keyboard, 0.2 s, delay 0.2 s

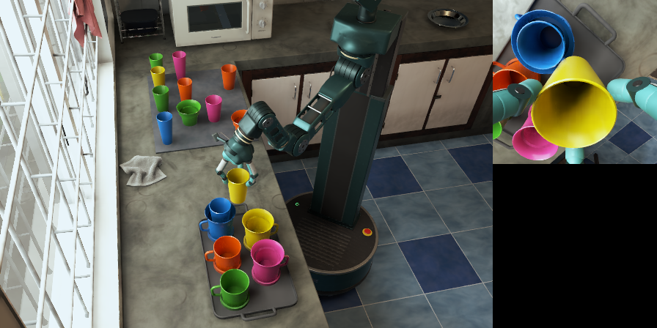R -10 1107 1093, -1 100 0, 93 0 37, 65, tips 0 -41 152, 35 20 152, -35 20 152. Base. Camera 1375, 1 69 72, 100 -1 0

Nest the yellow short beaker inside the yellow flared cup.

> d19 f13 s16 q2 x15
